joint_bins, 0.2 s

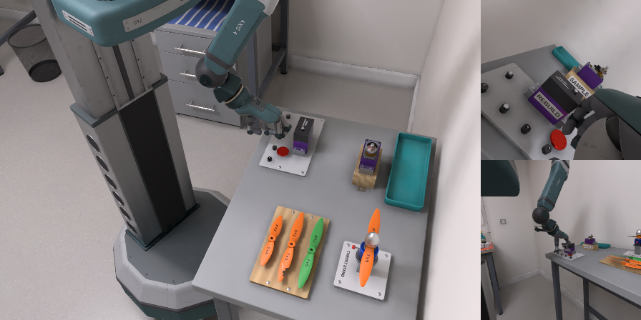R joints -26 79 132 -73 0, 341 153 44, 7 4 -100, 90 43 8, 20, tips 16 22 106, 17 71 107, 6 43 74. Torso joints 905. Base. Camera 869 -433 844, -49 45 -75, 72 69 -6

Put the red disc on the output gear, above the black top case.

128 132 126 125 127 59 128 125 128 128 131 129 128 128 129 128 128 128 128
